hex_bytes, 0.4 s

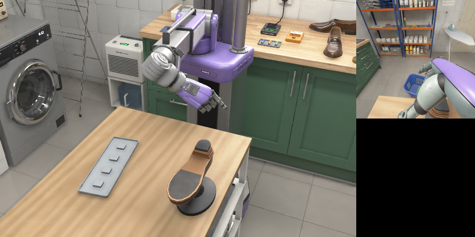R 98 691 1117, 36 78 51, 81 2 -59, 65, tips 15 -10 122, 15 103 119, 7 36 86, -8 31 78, -18 32 70. Base. Camera 1844, 0 56 83, 100 1 0

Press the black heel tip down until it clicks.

8487C18337F68318064DC800800800800800800800800800800800800800800800800800800
